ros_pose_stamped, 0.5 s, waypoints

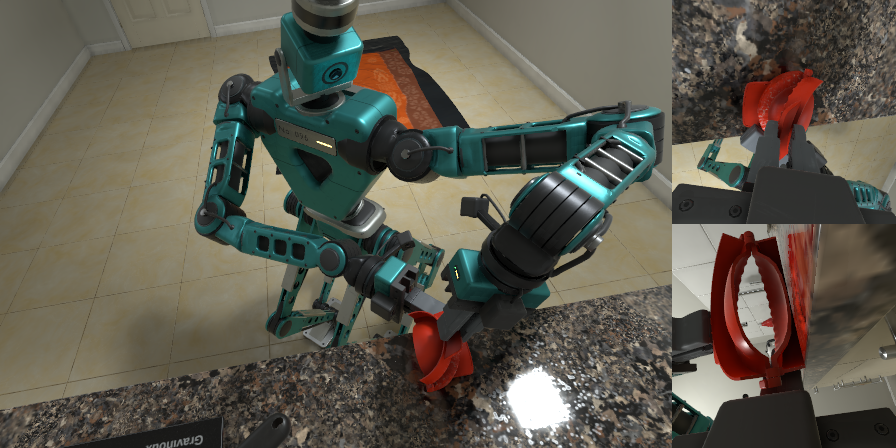R 276 409 17, 3 100 -4, 0 -4 -100, 0. L 316 423 79, 19 -25 -95, 57 -76 32, 13. Camera 589 487 549, -52 -46 -72, -59 80 -9
right_pose: {position: {x: 0.2760, y: 0.4092, z: 0.0168}, orientation: {x: -0.720, y: 0.010, z: -0.014, w: 0.694}}
right_gripper: {position: 0.0000}
left_pose: {position: {x: 0.3163, y: 0.4230, z: 0.0786}, orientation: {x: 0.936, y: 0.314, z: 0.050, w: 0.152}}
left_gripper: {position: 0.0133}

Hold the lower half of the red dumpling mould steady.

right_pose: {position: {x: 0.2770, y: 0.4092, z: 0.0139}, orientation: {x: -0.723, y: 0.012, z: -0.013, w: 0.691}}
left_pose: {position: {x: 0.3391, y: 0.3948, z: 0.0935}, orientation: {x: 0.948, y: 0.318, z: -0.012, w: -0.001}}
left_gripper: {position: 0.0103}
